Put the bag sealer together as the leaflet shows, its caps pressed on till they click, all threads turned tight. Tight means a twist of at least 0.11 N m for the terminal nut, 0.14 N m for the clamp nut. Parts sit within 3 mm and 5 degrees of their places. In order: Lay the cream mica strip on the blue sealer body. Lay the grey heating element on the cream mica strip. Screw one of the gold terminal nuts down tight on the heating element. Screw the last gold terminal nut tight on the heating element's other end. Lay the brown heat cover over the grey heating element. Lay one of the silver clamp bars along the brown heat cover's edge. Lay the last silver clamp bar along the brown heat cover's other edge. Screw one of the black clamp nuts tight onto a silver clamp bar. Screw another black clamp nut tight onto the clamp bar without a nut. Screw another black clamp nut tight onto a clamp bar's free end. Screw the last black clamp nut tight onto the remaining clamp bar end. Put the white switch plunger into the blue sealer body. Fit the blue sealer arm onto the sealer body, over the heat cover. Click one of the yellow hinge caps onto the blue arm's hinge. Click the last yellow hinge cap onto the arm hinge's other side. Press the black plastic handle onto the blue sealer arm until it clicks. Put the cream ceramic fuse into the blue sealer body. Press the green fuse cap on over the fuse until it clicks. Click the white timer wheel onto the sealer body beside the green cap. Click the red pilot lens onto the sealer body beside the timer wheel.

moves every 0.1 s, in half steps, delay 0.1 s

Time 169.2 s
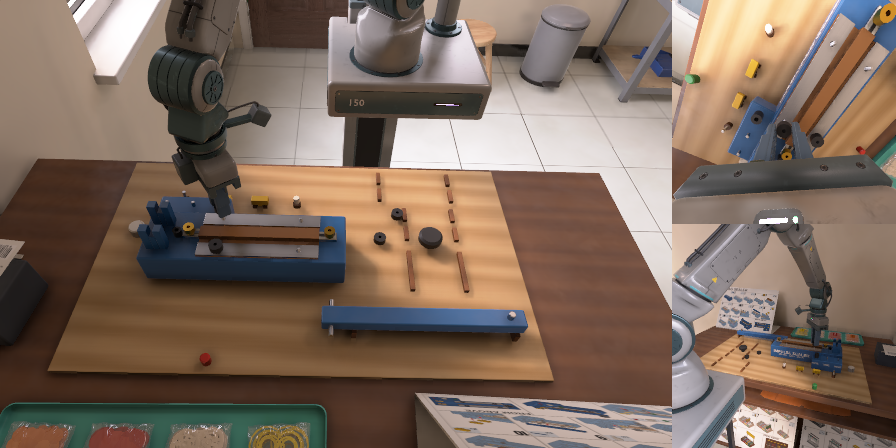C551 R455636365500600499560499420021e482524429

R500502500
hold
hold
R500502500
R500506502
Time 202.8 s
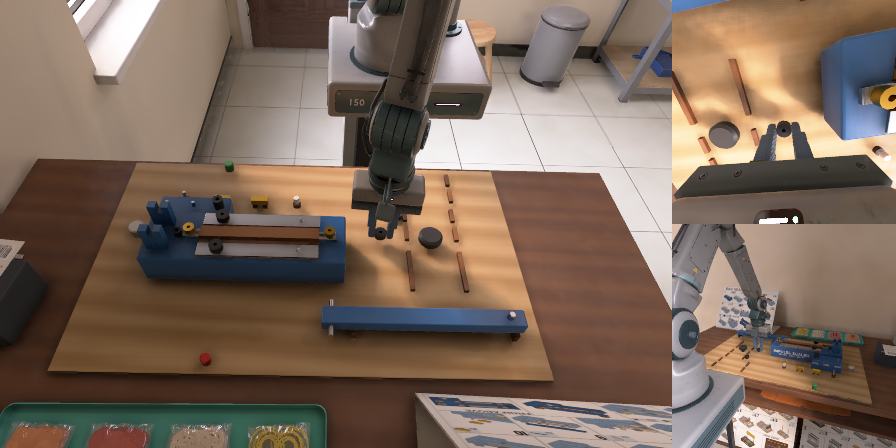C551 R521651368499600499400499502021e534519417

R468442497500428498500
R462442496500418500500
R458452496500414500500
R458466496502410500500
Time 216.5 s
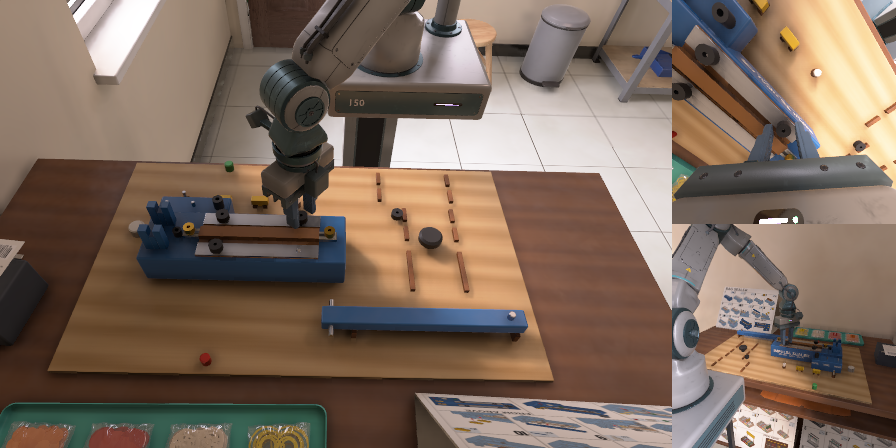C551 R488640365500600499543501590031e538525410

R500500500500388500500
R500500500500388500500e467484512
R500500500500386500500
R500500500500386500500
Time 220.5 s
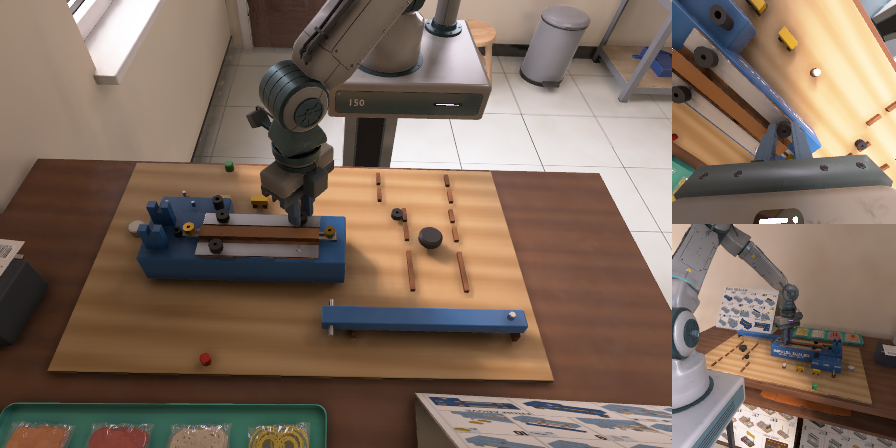C551 R487640365500600500577500564020e545530407

R500500500500614500500
R500500500500614500500e541536482
R500500500500612500500
R500500500500600502500
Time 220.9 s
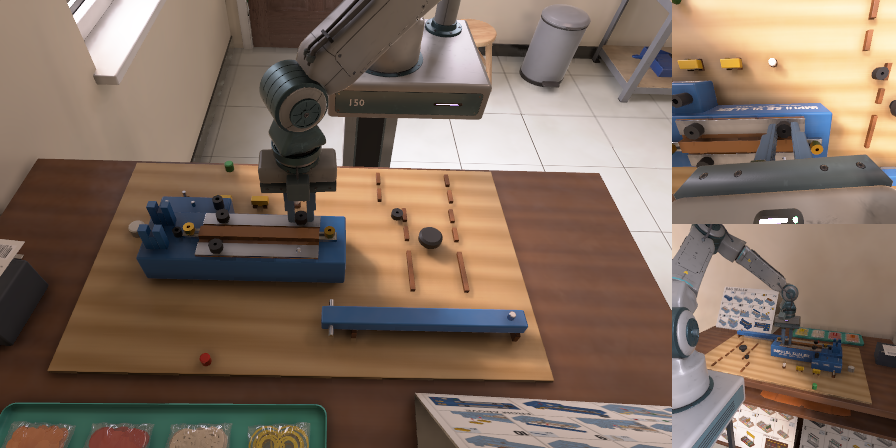C551 R488640365500600499599500487020e552537404

R500500500500582502500
R500500500500548500500
R500500500500518500500
hold
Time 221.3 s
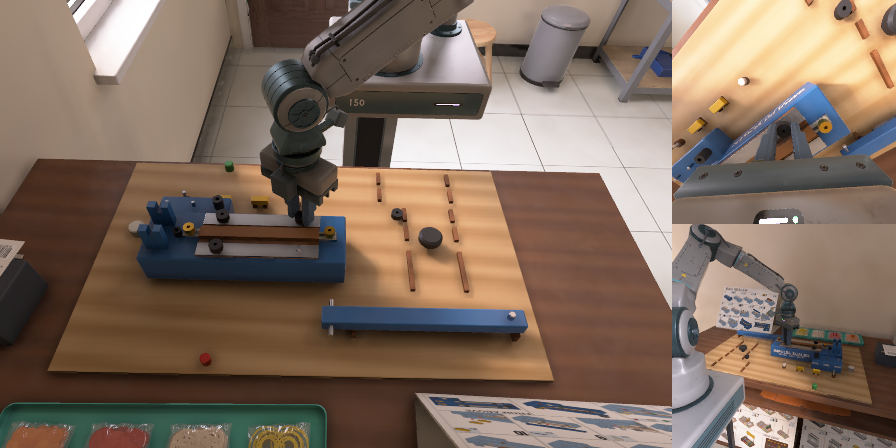C551 R488640365500600499581500442020e555540403

hold
R500500500500468500510
R500500500500432500500
R500500500500406500500
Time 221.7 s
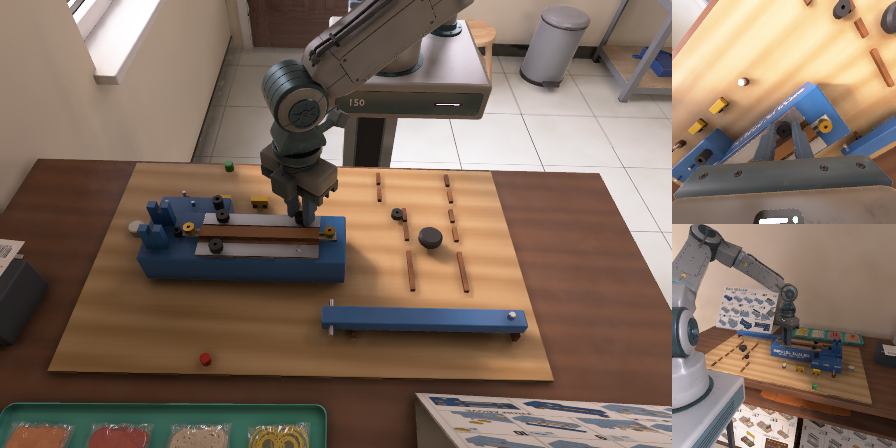C551 R488640365500600499589500454030e553537403

R500500500500392500500e473472513
R500498500500386500500
R500498500500386500500
R500500500500386500500
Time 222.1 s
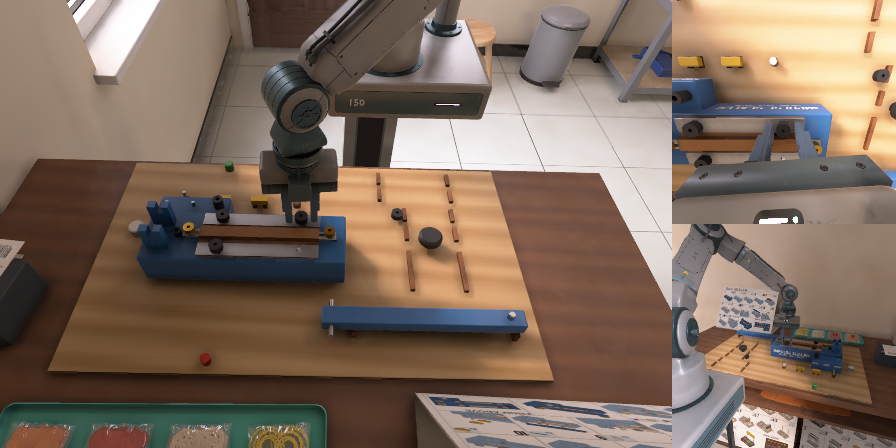C551 R488640365500600499595501530030e547531406

R500500500500384500500
R500500500500384500500
R500498500500386500500
R500500502500386500500e465480514
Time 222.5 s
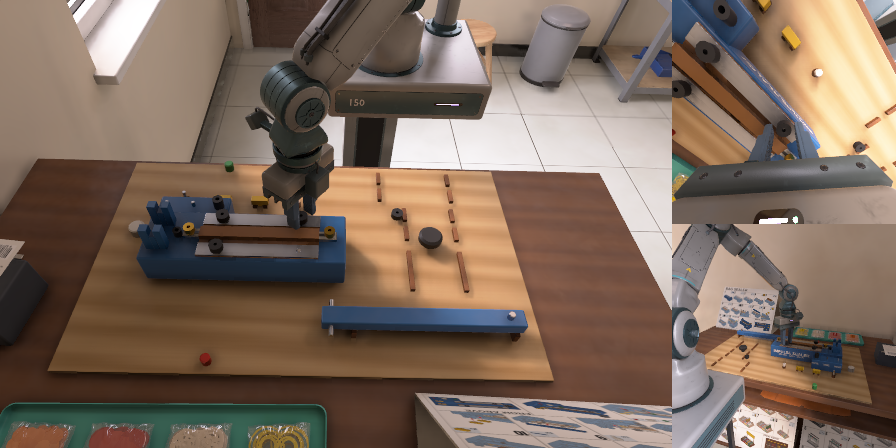C551 R488640365500600499541501591030e538525410

R500500500500386500500
R500500500500386500500
R500498500500386500500
R500498500500384500500
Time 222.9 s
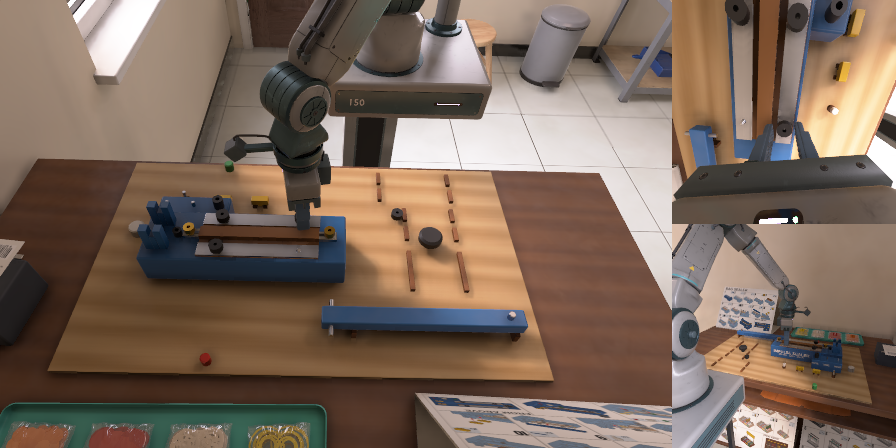C551 R488640365500600499461501592030e530521413

R500500500502384500500
R500500500500386500500
R500500500500386500500
R500500502500386500500
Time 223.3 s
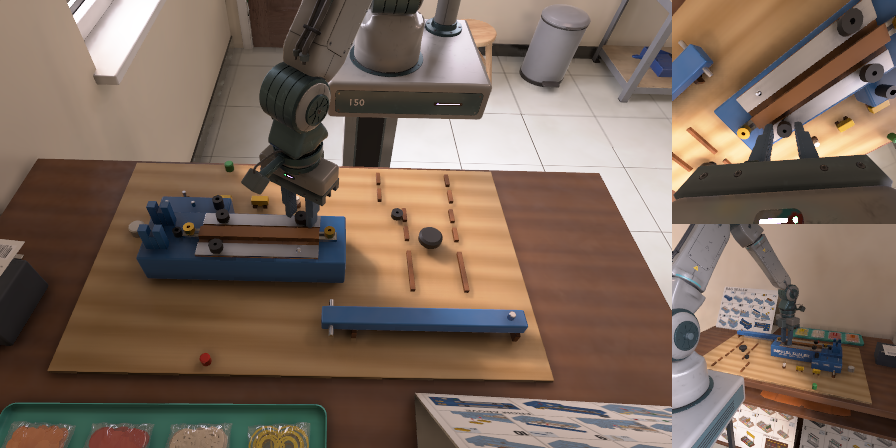C551 R488640365500600499405500532030e522519417

R500500500500386500500
R500500500500386500500e469496513
R500498500500388500500
R500500500500406500500
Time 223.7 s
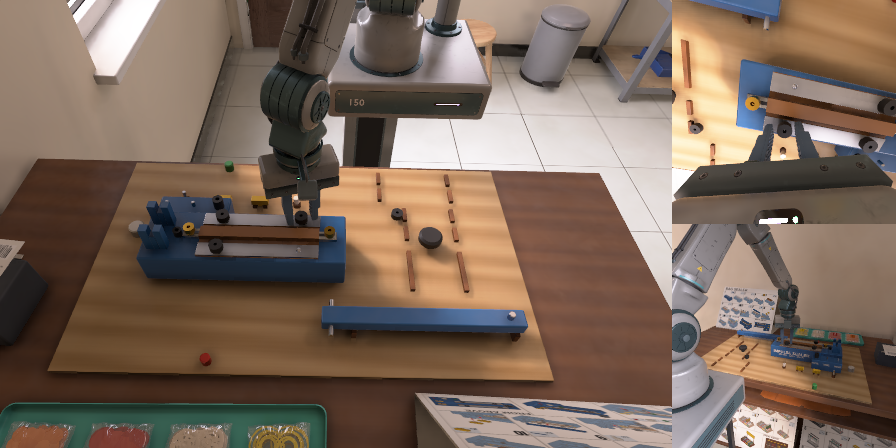C551 R488640365500600499413499451030e514517420

R498500500500434500481
R500500500500486500500
R500500500500538500500
R500500500500580500500
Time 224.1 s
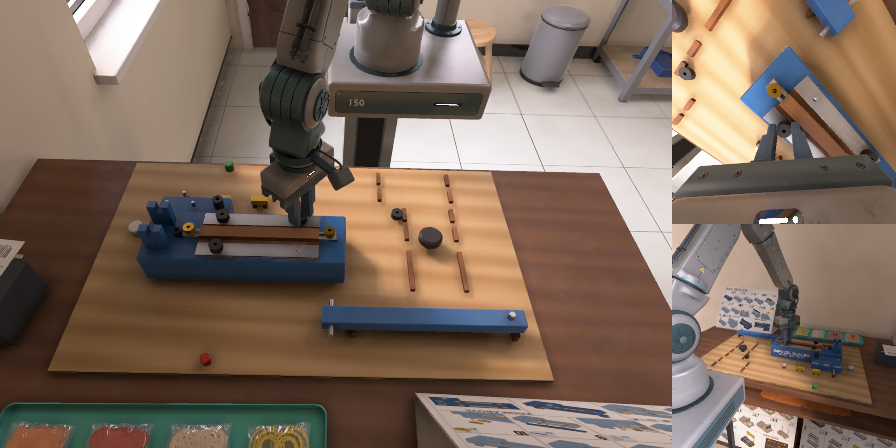C551 R487640365500600499432499427020e513517420

R500500500500604500500
R500500500500614500500
R502500500500616500500
R502500500500616500500
